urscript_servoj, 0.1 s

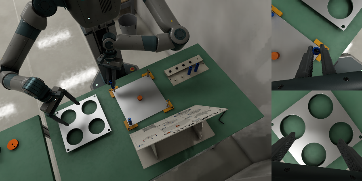R joints 19 56 -14 124 -112 96 -6, 501 -366 117, 21 21 -96, 71 -71 0, 113. L joints 69 10 -91 127 -130 91 69, 425 -104 108, 26 -26 -93, -70 -71 0, 18. Torso joints 800. Base. Camera 1015 -162 1013, -46 15 -87, 44 90 -7
servoj([0.3344, 0.9849, -0.2484, 2.1583, -1.9470, 1.6748, -0.0995]) # right
rq_move(30) # right
servoj([1.1965, 0.1715, -1.5835, 2.2082, -2.2773, 1.5928, 1.2026]) # left
rq_move(220) # left
set_torso([0.800])
set_base([0.000, 0.000, 0.0000])

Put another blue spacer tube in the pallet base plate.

servoj([1.1450, 0.1839, -1.6286, 2.1794, -2.3560, 1.5507, 1.1833]) # left
rq_move(255) # left
set_base([0.000, 0.000, -0.0002])
